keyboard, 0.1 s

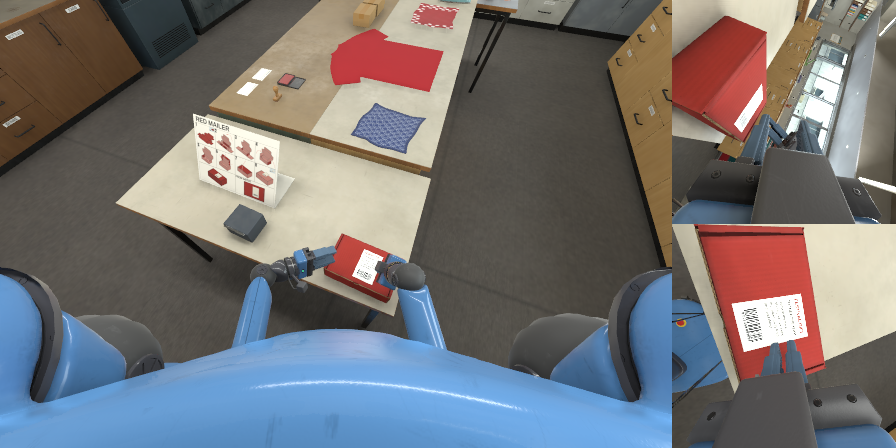R 154 795 283, -13 89 43, 42 -34 84, 10. L -16 752 314, 90 19 39, 10 -96 24, 40. Base. Head 0 60. Camera 1719, 0 87 50, 100 0 0

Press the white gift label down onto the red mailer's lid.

R> d22 r5 w4 z30
